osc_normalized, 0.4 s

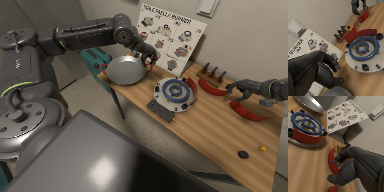R 544 -187 120, 2 -1 -100, 68 73 1, 28, tips 12 19 105, 20 59 105, 6 60 105, -8 34 56, -18 33 50. L 487 217 172, 0 0 -100, -83 56 0, 20, tips 12 -23 104, 20 -55 105, 5 -55 105, -8 -34 55, -18 -33 50. Base. Head 29 58. Camera 114 34 542, 47 26 -84, 49 -87 0

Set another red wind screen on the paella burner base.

[0.013, -0.365, -0.040, 0.006, 0.005, -0.754, 0.30, 0.000, 0.000, 0.000, 0.000, 0.000, 0.000, 0.000, 0.000, 0.000, 0.000, 0.000, 0.000, 0.000, 0.000, 0.000, 0.000, -0.002, 0.000, 0.000, 0.000, 0.000, 0.50, 0.000, 0.000, 0.000, 0.000, 0.000, 0.000, 0.000, 0.000, 0.000, 0.000, 0.000, 0.000, 0.000, 0.000, 0.000, 0.000, 0.000, 0.000, 0.000, 0.000]
